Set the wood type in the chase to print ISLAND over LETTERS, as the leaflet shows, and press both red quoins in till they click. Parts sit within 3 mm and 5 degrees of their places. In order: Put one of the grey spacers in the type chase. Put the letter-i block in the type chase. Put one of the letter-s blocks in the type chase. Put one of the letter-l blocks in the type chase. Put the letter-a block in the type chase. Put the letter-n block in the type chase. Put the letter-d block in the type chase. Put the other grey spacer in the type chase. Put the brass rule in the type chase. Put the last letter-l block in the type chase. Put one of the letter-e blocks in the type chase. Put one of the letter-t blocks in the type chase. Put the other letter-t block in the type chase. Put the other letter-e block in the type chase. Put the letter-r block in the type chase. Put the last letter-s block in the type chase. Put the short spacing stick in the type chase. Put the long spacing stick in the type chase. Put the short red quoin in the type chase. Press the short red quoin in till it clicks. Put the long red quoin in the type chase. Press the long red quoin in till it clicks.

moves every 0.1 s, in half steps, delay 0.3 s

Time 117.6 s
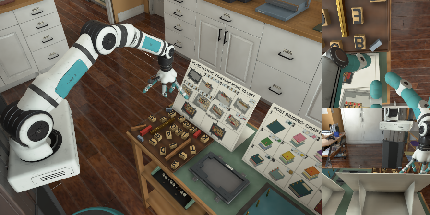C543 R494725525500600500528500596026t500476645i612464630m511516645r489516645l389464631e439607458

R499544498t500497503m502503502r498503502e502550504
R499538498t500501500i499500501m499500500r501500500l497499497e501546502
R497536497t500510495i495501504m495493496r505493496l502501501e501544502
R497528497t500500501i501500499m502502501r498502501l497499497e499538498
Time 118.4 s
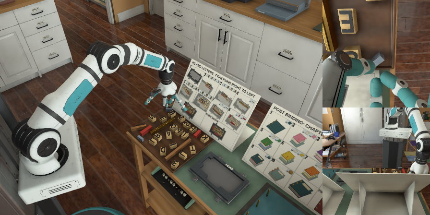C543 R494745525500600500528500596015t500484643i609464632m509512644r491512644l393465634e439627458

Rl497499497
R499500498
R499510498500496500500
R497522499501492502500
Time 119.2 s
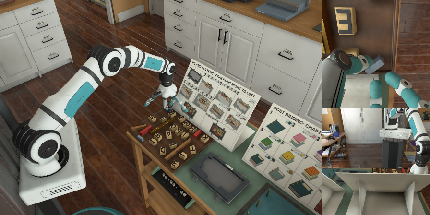C543 R494748525499600500525500597027t500478647i613464629m513517647r487517647l389464631e440629459

R498506496
hold
hold
hold
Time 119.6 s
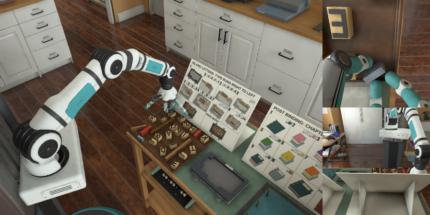C543 R494753526499600500525500597027t500478647i613464629m513517647r487517647l389464631e441633460

hold
Rt500501500m500499500r501499500
Rt500505500m497496500r503497500
Rt500505500r503496500
Rt500505500m497496500r503496500
Rt500505500m497496500r503496500
Rt500505500m497496500r503496500
Rt500505500m497495500r503495500
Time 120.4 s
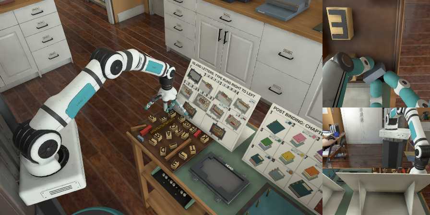C543 R494753525500600500525500597022t500481647i613464629m511515647r489516647l389464631e441633460

Rt500501500m498497500r502497500
Rt500504497i499500502m498497497r502497497l500500499
Rt500505497i497501503m498497497r502497497l502501502
Rt500507496i495501505m497496497r503496497l503501503
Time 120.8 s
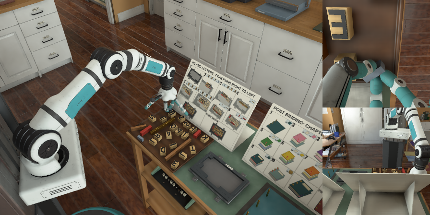C543 R494753525500600500525500597012t500486647i613464629m508512647r492512647l389464630e441633460

Rt500506497i494502505l503501502
R499496498i494502505l502501502
R499490498
R499482498t500506498i495501503l503501502
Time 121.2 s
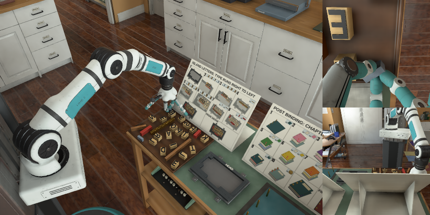C543 R494753525499600500525500597010t500487647i610464631m508511647r492511647l392465633e441633460

R498468496l501500501
R498456496i496501502l501500501
R506460489500498500500t500506497i498501502m498495498r502495498l502500501
R513472475500494500500l501500500
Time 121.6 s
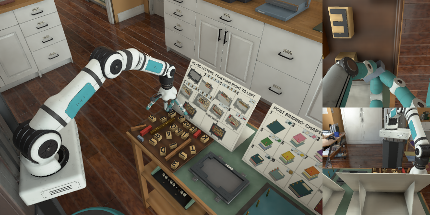C543 R494752525500600500525500597010t500487647i604466637m508511647r492511647l394466636e441632459

R527478453500488500500
R539478432500484500500l502501502
R553478408500480500500l504502503
R564476390500474500500i500500499l503501502
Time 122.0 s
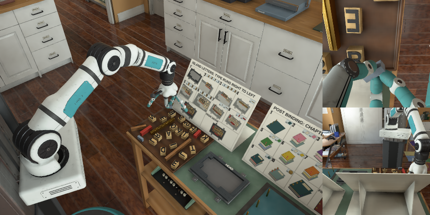C543 R495744523500600500523500597010t500487648i601467639m508511647r492511647l397466637e440626457

R569476381500472500500l500500499
R571476380500472500500i500500499l501500500
R571478380499472498500
R570480378497472499500
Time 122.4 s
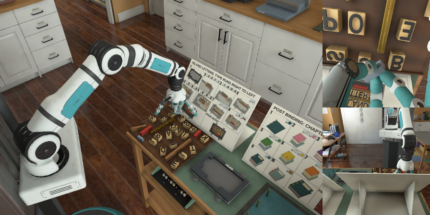C543 R507740504500600500507500600010t500487648i600468640m508511647r492511647l400467639e445619447

R571480380498472501500
R571482380500470500500
R571484380500470500500
R571484380499472498500
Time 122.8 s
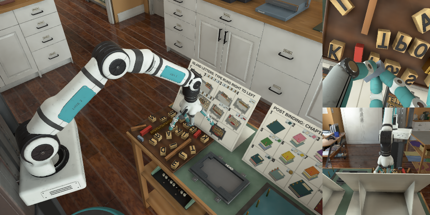C543 R523735478500600500486500599010t500487648i599468639m508511647r492511647l400467639e451614434

R570486378499472498500
R570486378499472498500
R571488380500472500500
R570490383500472500500
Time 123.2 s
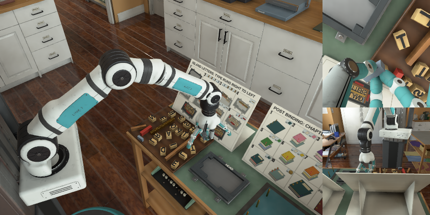C543 R539732452499600500464499593010t500487648i599468639m508511647r492511647l400467639e458615421

R562492395499476498500
R549494414499480498500
R534500439499484498500
R521506460499490498500
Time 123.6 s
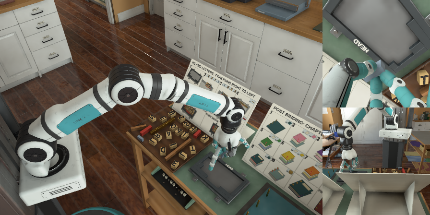C543 R555730426499600501445499584010t500487648i599468639m508511647r492511647l400467639e465621409

R511504480
hold
hold
R497498499
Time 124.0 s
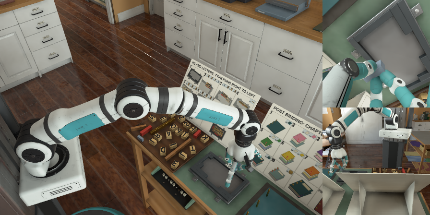C543 R563730412500600501435499576010t500487648i599468639m508511647r492511647l400467639e469628402

hold
R499508498
R502532499500498500500
R504552498
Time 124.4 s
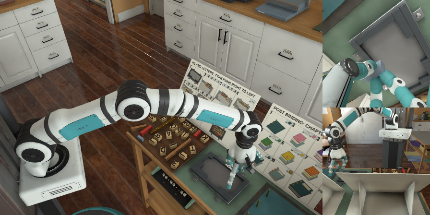C543 R564730411500600500435500576010t500487648i599468639m508511647r492511647l400467639e470629402

R503560497
R501550497
R499526498
hold
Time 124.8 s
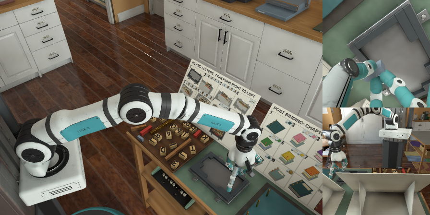C543 R565737411500600500434500575010t500487648i599468639m508511647r492511647l400467639e471633402

hold
hold
hold
hold
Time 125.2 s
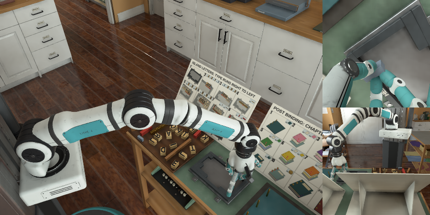C543 R565744410500600500434500575010t500487648i599468639m508511647r492511647l400467639e473638402

R498498501
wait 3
R497512499500498500500t500507496i500500501m499495498r501495498
R497526499
R497530499
R500522500
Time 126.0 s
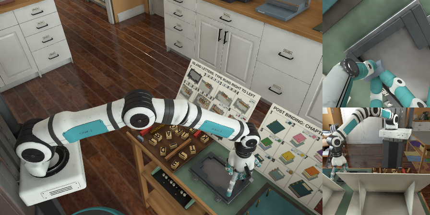C543 R565744410500600500434500576010t500487648i599468639m508511647r492511647l400467639e473638402

R500514500
R500508500
hold
hold
